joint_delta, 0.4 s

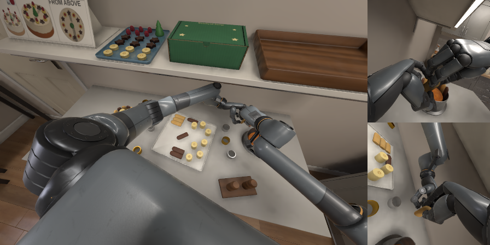R joints 32 50 -59 118 9 -45 24, 570 -49 162, 49 -7 -87, 55 80 24, 8, tips 17 34 124, 25 58 125, 6 59 125, -13 40 64. L joints 44 25 -41 63 123 -55 -25, 584 -56 132, -47 -75 -47, -74 62 -25, 19, tips 17 -21 108, 26 -71 109, 6 -43 73, -13 -40 65. Torso joints 737. Base. Head 30 56. Camera 112 36 659, 48 28 -83, 50 -87 0

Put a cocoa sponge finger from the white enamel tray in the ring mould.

R495510504516501496501492t501504499i500498499m500499499r500500500 L503502507490502489497501t500500500i500500500m500500502r500500501 B500500500
